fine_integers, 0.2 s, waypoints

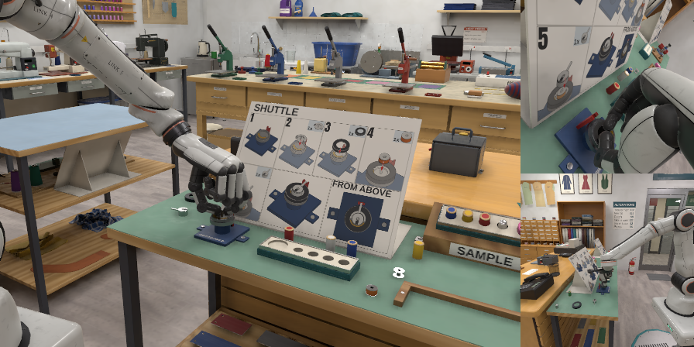R 532 -197 45, -10 -11 -99, 15 -98 10, 0, tips 24 54 154, 26 78 157, 9 62 97, -14 59 86, -30 57 77. Camera -317 -595 447, 89 33 -31, 35 -94 2
53225,-19664,4496,30220,2225,-1717,0,2442,5350,15448,2608,7796,15732,942,6210,9678,-1385,5882,8576,-3032,5735,7733

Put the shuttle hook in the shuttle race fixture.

53192,-19675,4468,30227,2225,-1727,0,2444,5051,15446,2558,8093,15732,933,6223,9616,-1398,5881,8542,-2983,5752,7668
